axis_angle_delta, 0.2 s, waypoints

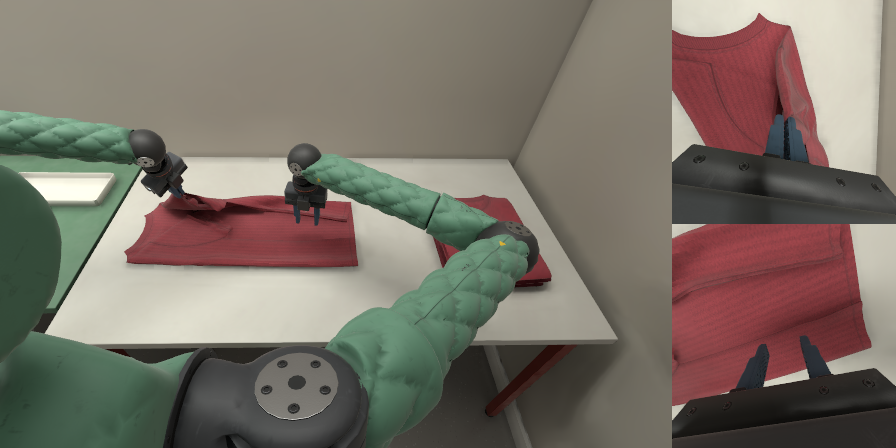R 715 -213 895, 0 1 -100, -15 -99 -1, 44. L 770 162 949, 33 1 -94, 82 -50 29, 4. Base. Camera -12 -269 1625, 70 -3 -72, -1 -100 2

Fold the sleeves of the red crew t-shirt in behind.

right position: -1.3 -4.0 0.0; rotation: -0.04 0.09 1.00 3.0
left position: -2.1 0.0 -2.0; rotation: -0.02 -1.00 0.00 3.3; gripper: 0.0
base: 0.0 0.0 0.0
